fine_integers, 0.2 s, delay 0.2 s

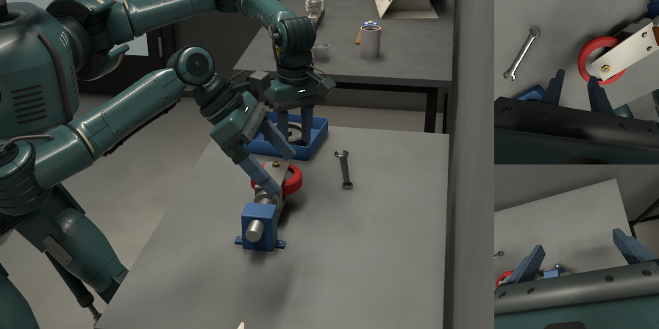R 618 -60 215, 62 15 -77, 23 -97 -1, 110. L 516 230 122, -1 0 -100, -60 -80 1, 38. Base. Camera 1096 -1073 804, -41 79 -46, 89 45 -3
61843,-5968,21532,-28572,-3306,-10347,10986,51618,23014,12242,29780,-9877,-103,3807,0,0,0

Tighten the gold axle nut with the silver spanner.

61838,-5977,21538,-28572,-3305,-10347,10986,52195,24685,12048,30886,-5438,-91,3807,9,0,-1
